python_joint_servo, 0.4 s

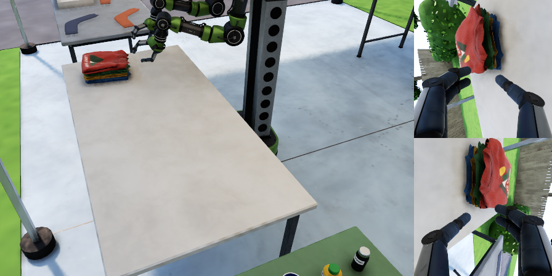R joints -9 1 107 3 -92 -9, 595 -115 135, 78 27 -56, 53 18 83, 43, tips 0 -31 145, 12 29 147, -12 29 147. L joints -11 2 105 3 -92 -10, 599 90 136, 77 -31 -56, -53 20 -83, 43, tips 0 31 145, 12 -29 147, -12 -29 147. Torso joints 667. Base. Camera 627 1795 912, -17 -76 -62, -97 22 0
right.servo_j([-0.156, 0.013, 1.859, 0.048, -1.601, -0.164])
right.gripper.move(0.043)
right.move_thumb(0.000, -0.031, 0.145)
right.move_index(0.012, 0.029, 0.147)
right.move_middle(-0.012, 0.029, 0.147)
left.servo_j([-0.198, 0.039, 1.831, 0.054, -1.598, -0.172])
left.gripper.move(0.043)
left.move_thumb(0.000, 0.031, 0.145)
left.move_index(0.012, -0.029, 0.147)
left.move_middle(-0.012, -0.029, 0.147)
torso.move(0.667)
base.move(0.000, 0.000, 0.000)

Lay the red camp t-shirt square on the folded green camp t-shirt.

right.servo_j([-0.142, -0.026, 1.919, 0.056, -1.608, -0.176])
right.gripper.move(0.118)
right.move_thumb(0.000, -0.073, 0.146)
right.move_index(0.012, 0.069, 0.147)
right.move_middle(-0.012, 0.068, 0.147)
left.servo_j([-0.185, 0.001, 1.894, 0.058, -1.610, -0.183])
left.gripper.move(0.120)
left.move_thumb(0.000, 0.073, 0.146)
left.move_index(0.012, -0.072, 0.147)
left.move_middle(-0.012, -0.070, 0.147)
